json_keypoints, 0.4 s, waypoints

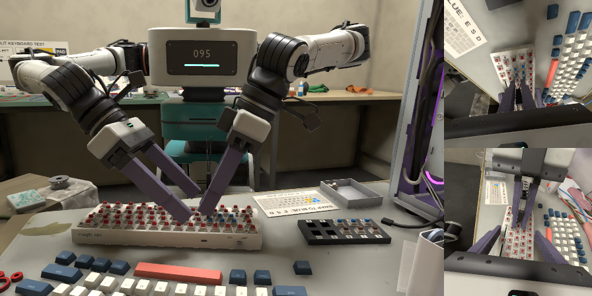R 583 -2 53, 9 71 -70, 100 -5 8, 94. L 586 32 49, 5 -43 -90, 100 -5 8, 16. Base. Camera 1025 47 270, -96 2 -27, 1 100 1
{"right": {"points": [572.1, -86.6, 137.6, 526.8, 1.1, 48.8, 640.0, -4.7, 58.2]}, "left": {"points": [580.0, 83.6, 156.9, 603.6, 31.0, 50.1, 568.0, 33.0, 47.3]}, "base": [0.0, 0.0, 0.000]}

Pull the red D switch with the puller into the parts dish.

{"right": {"points": [571.0, -87.8, 113.9, 525.8, -0.3, 24.8, 639.1, -6.3, 34.1]}, "left": {"points": [580.3, 83.5, 157.4, 596.1, 31.2, 50.1, 575.8, 32.3, 48.5]}, "base": [0.0, -0.1, 0.000]}
